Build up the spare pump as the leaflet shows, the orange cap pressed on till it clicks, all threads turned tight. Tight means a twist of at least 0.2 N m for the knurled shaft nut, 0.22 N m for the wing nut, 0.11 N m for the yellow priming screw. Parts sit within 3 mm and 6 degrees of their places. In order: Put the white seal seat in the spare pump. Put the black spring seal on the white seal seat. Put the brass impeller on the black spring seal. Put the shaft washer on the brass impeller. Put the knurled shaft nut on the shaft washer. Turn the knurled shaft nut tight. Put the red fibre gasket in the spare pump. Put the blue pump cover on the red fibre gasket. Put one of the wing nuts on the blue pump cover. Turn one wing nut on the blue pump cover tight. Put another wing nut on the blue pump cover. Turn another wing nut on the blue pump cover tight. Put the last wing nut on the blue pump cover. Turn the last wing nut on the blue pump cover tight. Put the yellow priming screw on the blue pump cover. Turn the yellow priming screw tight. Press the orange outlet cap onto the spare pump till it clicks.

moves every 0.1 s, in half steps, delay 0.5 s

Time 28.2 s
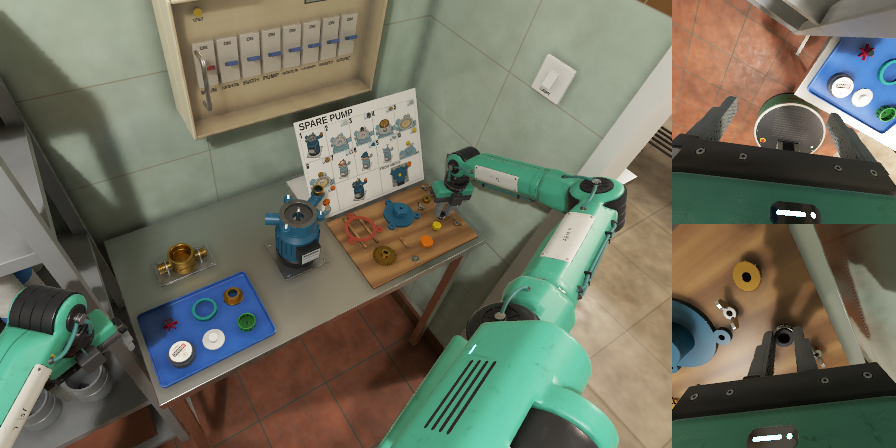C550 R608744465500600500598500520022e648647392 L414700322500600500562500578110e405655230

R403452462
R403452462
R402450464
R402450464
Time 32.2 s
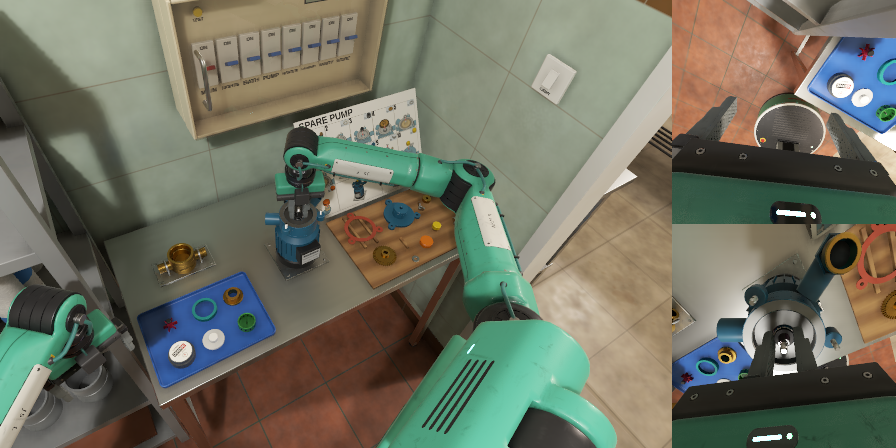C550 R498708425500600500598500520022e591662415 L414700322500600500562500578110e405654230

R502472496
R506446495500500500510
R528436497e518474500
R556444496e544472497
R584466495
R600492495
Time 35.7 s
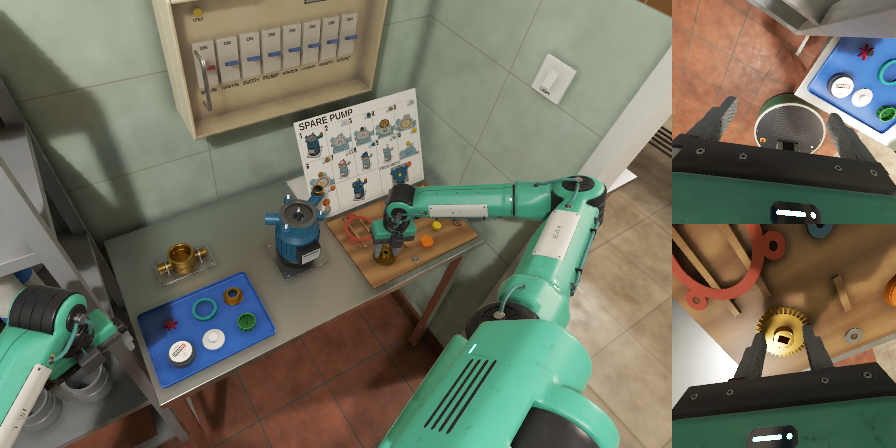C550 R561744424500600500598500520044e642652397 L414700322500600500562500578110e405654230

hold
R498474498
R490450497500498500500
R472430497500488500500
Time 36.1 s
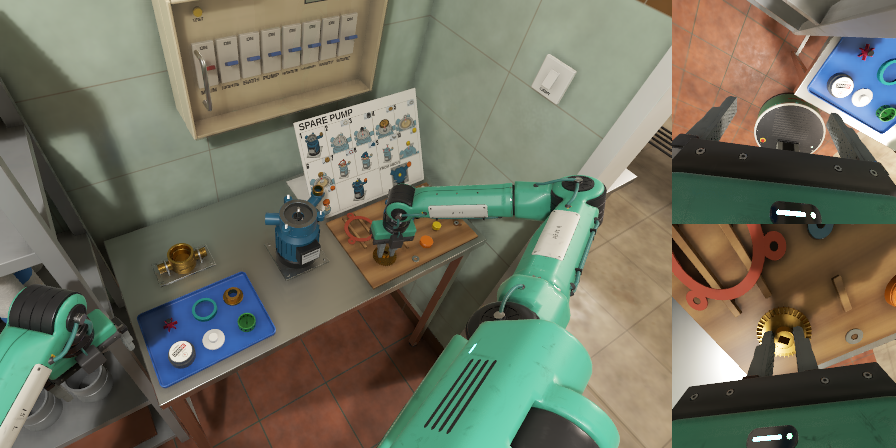C550 R561744424500600500598500520023e642652397 L414700322500600500562500578110e405654230

R453420497500478500500
R441416498500472500500
R436416499500468500500
R432416499500468500500
R432416499500468500500e445514534
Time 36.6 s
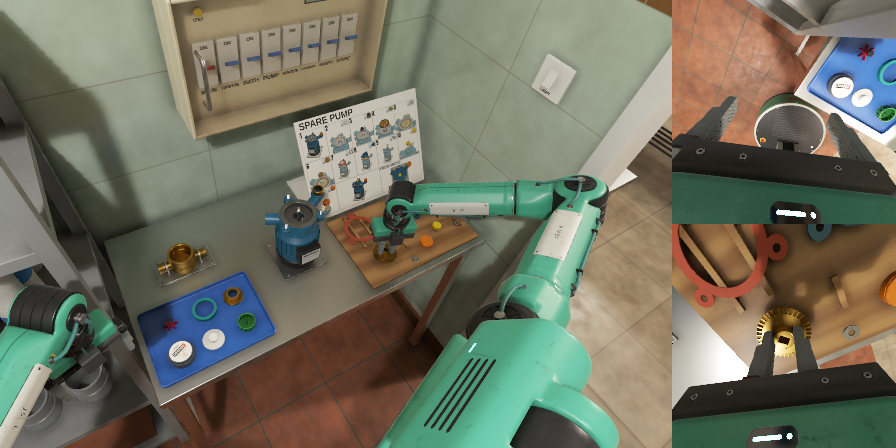C550 R560740424500600500598500520023e643651396 L414700322500600500562500578110e405654230

R431416497500468500500e439508535
R431418497502468500500e431502536
R429420498502468500500e427506534
R425424498500468500500e417502535
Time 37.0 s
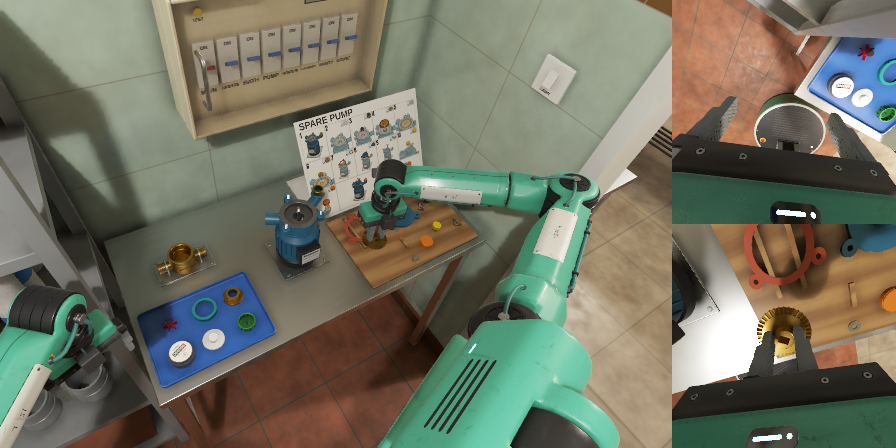C550 R548723424500600500592500539023e638653400 L414700322500600500562500578110e405654230

R417438499500468500500e407500534
R407452500500468500500e399504531
R401468498500470500500
R403484498500470500500
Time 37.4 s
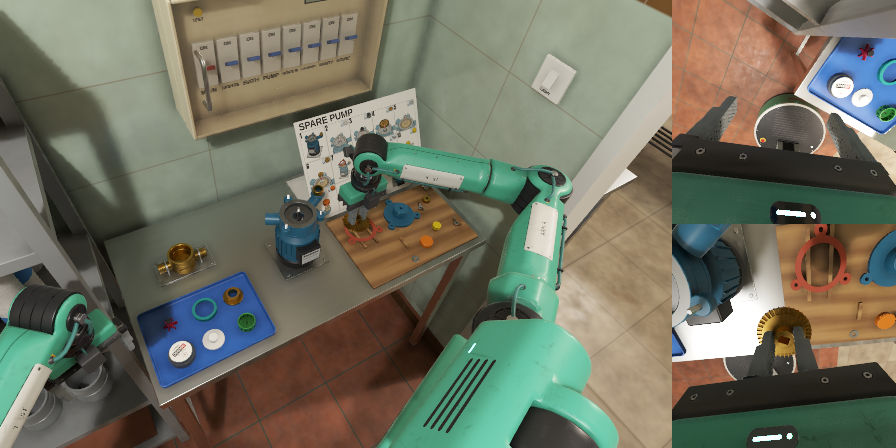C550 R534706424500600500580500560023e626655407 L414700322500600500562500578110e405654230

R421504498502476500500
R447520498502484502500
R477518496
R496508496
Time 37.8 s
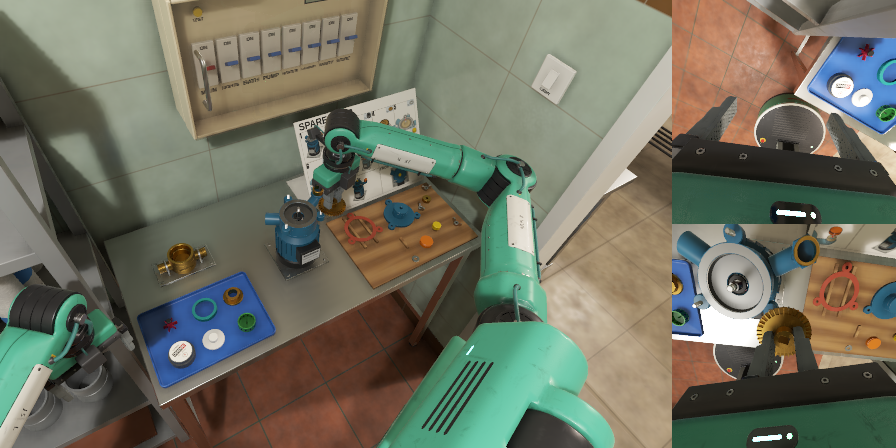C550 R516693425500600500564500577023e607655413 L414700322500600500562500578110e405655230

hold
hold
hold
R500502498500498500500
